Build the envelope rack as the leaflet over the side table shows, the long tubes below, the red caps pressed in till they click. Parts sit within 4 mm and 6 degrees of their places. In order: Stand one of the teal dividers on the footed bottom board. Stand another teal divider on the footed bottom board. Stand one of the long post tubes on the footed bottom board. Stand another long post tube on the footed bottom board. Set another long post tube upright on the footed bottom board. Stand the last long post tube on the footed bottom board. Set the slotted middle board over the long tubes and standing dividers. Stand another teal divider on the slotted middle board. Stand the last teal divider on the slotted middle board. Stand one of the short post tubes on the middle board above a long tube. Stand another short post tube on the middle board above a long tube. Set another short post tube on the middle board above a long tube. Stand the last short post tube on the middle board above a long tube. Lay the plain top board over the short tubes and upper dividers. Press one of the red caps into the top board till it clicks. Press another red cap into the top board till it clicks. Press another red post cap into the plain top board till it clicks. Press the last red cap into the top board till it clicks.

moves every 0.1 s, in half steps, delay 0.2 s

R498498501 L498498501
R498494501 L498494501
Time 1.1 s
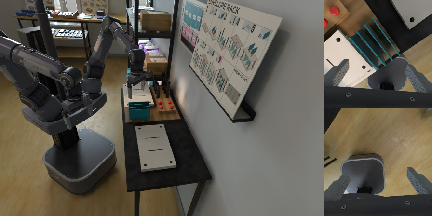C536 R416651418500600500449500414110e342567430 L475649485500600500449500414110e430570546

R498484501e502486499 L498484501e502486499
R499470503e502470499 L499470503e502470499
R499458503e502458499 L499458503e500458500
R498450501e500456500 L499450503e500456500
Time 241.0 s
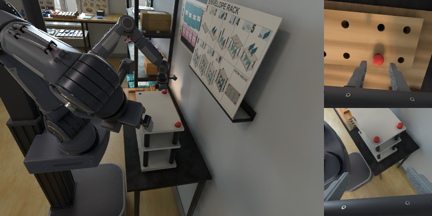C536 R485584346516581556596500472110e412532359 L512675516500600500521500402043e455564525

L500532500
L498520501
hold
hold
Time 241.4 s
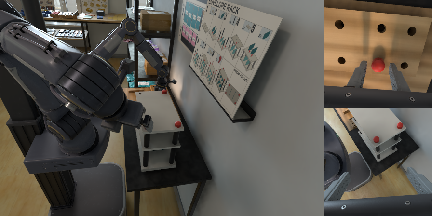C536 R485584346516581556596500472110e412532359 L512683516500600500521500402043e458568526

hold
L499498498500500500460
L499498498500500500460
L497498499500500500460
hold
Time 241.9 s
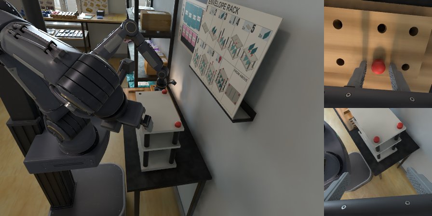C536 R485584346516581556596500472110e412532359 L512684516500600500521500402043e459568525

L498498501500500500470
hold
L498488501
L498468501
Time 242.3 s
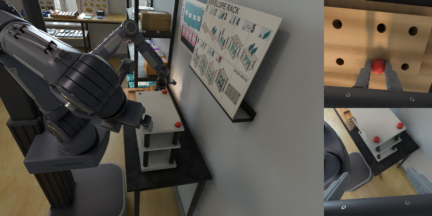C536 R485584346516581556596500472110e412532359 L512684516500600500521500402026e459568525

L500440500
L499414498
L494398489
L488392475e449446485
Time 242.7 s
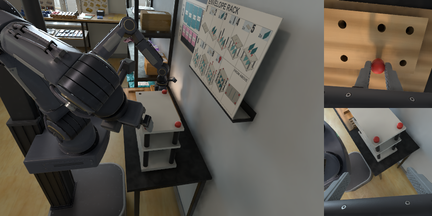C536 R485584346516581556596500472110e412532359 L512675516500600500521500402026e454562524

L480404456
L469416436
L465424423
L463426417
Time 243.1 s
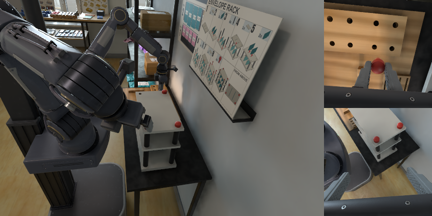C536 R485584346516581556596500472110e412532359 L510656511500600500521500402026e446553521

L461428418
L462428420
L464430419
L463428417
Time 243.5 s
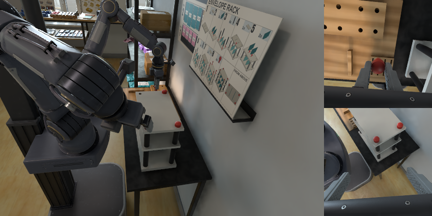C536 R485584346516581556596500472110e412532359 L502640494500600500521500402026e436544514

L462428420
L461426418
L462430420
L464432419
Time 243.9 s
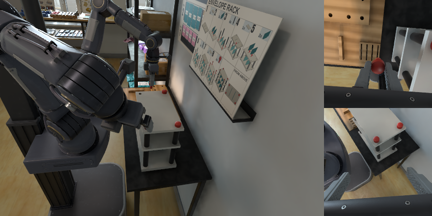C536 R485584346516581556596500472110e412532359 L494623474500600500521500402026e427537507

L465440425
L468452433
L474478445
L481510462
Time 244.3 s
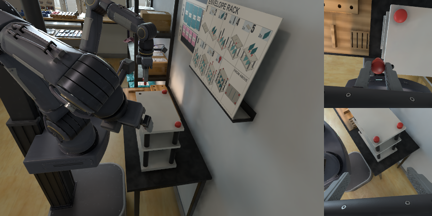C536 R485584346516581556596500472110e412532359 L486609458500600500521500402026e425535503

L489532478
L495536491
L497528499
L498514501
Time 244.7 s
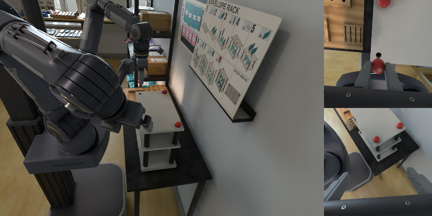C536 R485584346516581556596500472110e412532359 L483611450500600500521500402026e427535502

hold
hold
L499512503
L499524503
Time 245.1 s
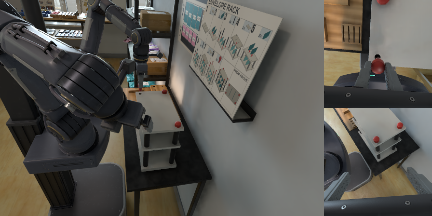C536 R485584346516581556596500472110e412532359 L483615450500600500521500402026e428535502

L498528501
L496520501e510506505
L498510501
hold
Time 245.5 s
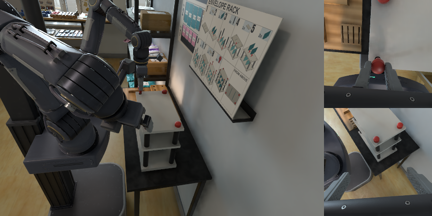C536 R485584346516581556596500472110e412532359 L483619450500600500521500402026e429536502

hold
hold
L498506501
L498514501
L498520501
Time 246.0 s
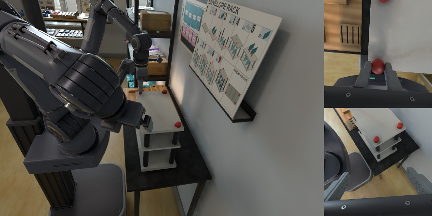C536 R485584346516581556596500472110e412532359 L483620450500600500521500402026e431537502

L498520501
L498520501
L498518501
L497520503
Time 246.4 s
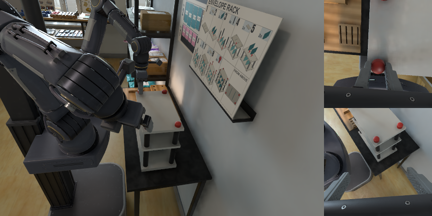C536 R485584346516581556596500472110e412532359 L483624450500600500521500402026e432537502

L499526503
L499530503
L499530503
hold
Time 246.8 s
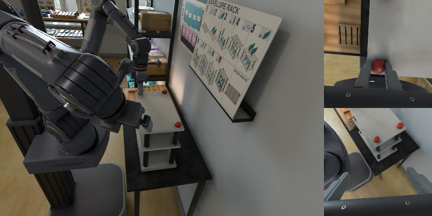C536 R484584346516581556596500472110e412532359 L483625450501600500521500402026e433537502

hold
L497528503
L497526503
L497518503
L496508501
L498500501
